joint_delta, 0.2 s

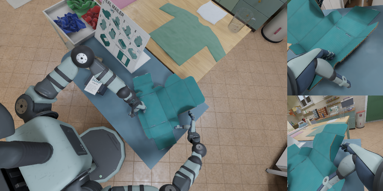R joints 97 41 36 60 -28 -39 3, 624 -211 948, -18 87 -47, 98 11 -18, 81, tips 13 -31 89, 17 110 90, 4 111 91, -10 110 88. L joints 114 8 51 101 37 -4 -10, 447 -19 895, -41 -8 -91, -88 31 37, 81, tips 12 10 103, 18 -89 104, 3 -86 106, -10 -91 102. Torso joints 745. Base. Camera 310 -179 1814, 25 23 -94, 79 -61 6

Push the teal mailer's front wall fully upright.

R500499500498502501501500t500500500m500500500r500500500 L487497495490500479496500t500500500i500500500m499500500r499503501 B500500500
